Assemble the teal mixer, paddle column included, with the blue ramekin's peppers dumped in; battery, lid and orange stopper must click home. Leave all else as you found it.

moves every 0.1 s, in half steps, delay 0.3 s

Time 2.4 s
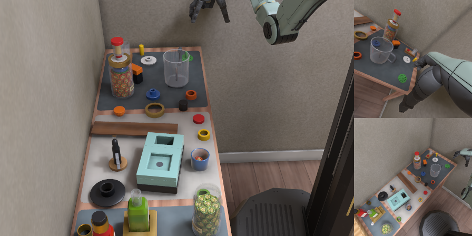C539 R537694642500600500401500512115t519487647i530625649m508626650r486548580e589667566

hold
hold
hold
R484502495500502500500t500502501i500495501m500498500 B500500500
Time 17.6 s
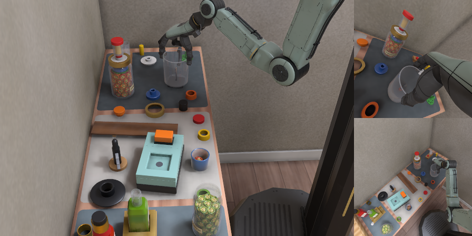C539 R501713598496600502412495547093t520502649i531613650m508614650r487549576e590680527

R494446442500470500500
R490454418498466499500r500501497
R488464405498466499500
R488470403498466499500r500501497
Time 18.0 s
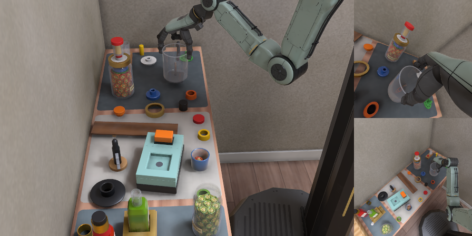C539 R500703594495600503408494538092t520502649i530613650m507613650r487549572e589680528

R490472402498466499500
R489474401497466501500
R489476401497468501500
R490476399498468499500
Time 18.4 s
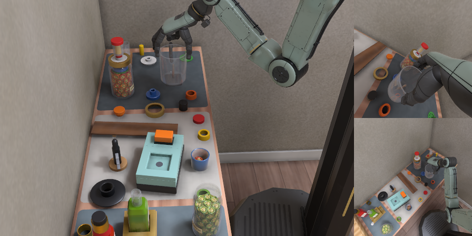C539 R498695575495600502401495514092t520502649i530613650m507613650r486550569e589680526

R490476399498466499500
R487476400497466501500t501544496m501477498r500501499
R487478400497468501500
R489478401497468501500
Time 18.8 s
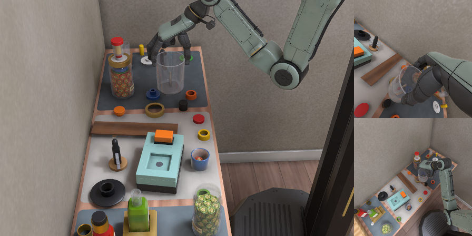C539 R496690553495600500401495489092t520502649i530613650m507613650r486551568e589681523

R489478401497466501500
R489478401498466499500
R488478398498468499500
R488482398497468501500
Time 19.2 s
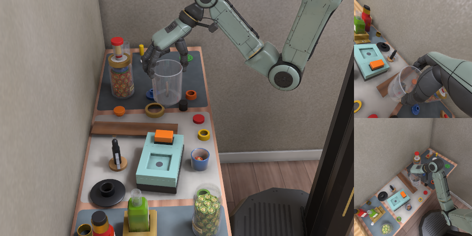C539 R493685531495600499406495465092t520502649i531613650m508613650r486552567e586680521

R488486398497466501500
R488492398497466501500
R486496397497466501500
R488500398498466499500
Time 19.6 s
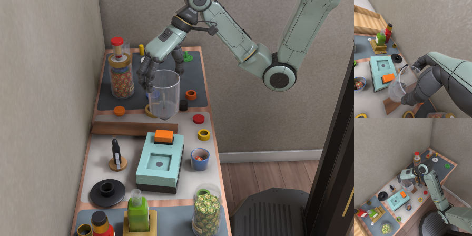C539 R491680510496600498418495443092t520502649i531613650m508613650r486552567e580679519

R488508403498466499500
R490520411497466501500
R491532431497470501500
R495542455499474502500
